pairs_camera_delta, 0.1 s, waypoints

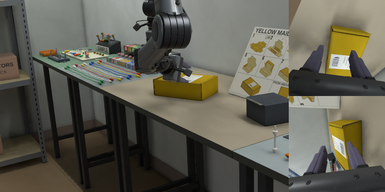R 160 -87 1683, 55 16 82, -17 98 -7, 48. L 67 -165 1811, 15 92 37, 56 -39 73, 61. Base. Camera 1327, -7 -96 -27

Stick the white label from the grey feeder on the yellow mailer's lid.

R: position x=+6 y=-5 z=-6 rotation rx=+0.7 ry=+0.1 rz=-0.2 grip=+18 | L: position x=-7 y=-2 z=+1 rotation rx=-0.2 ry=+0.4 rz=+0.4 grip=+18 | base forward=+0 left=+0 turn_left=+0.0
